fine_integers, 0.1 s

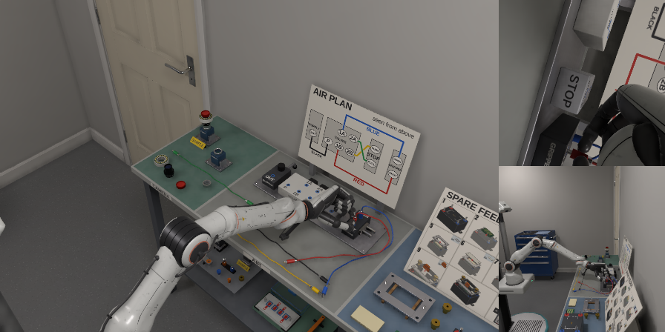R 936 -162 63, 44 -82 -38, 88 47 -1, 0, tips 24 51 154, 26 79 157, 9 64 89, -15 61 79, -32 60 72. Base. Camera -128 -658 1307, 55 51 -66, 67 -75 -1
93593,-16234,6285,10387,17443,-7037,0,2357,5061,15444,2597,7903,15667,944,6429,8926,-1483,6127,7934,-3191,5960,7235,0,0,0

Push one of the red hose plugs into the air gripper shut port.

93631,-16296,6364,10380,17429,-7041,392,2355,4759,15443,2548,8207,15667,944,6428,8938,-1420,6078,7944,-3071,5959,7161,2,4,0
